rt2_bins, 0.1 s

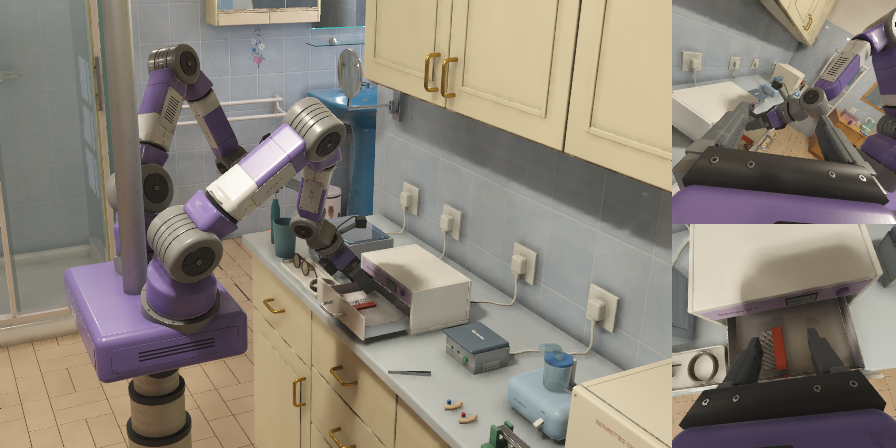R 487 -27 100, 62 0 -78, 0 -100 0, 63. L 388 159 287, 32 -95 -7, -90 -33 28, 94. Camera -368 -1601 905, 42 84 -35, 90 -44 2

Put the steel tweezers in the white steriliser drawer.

0 125 109 126 128 130 128 119 128 128 128 128 128 128 0
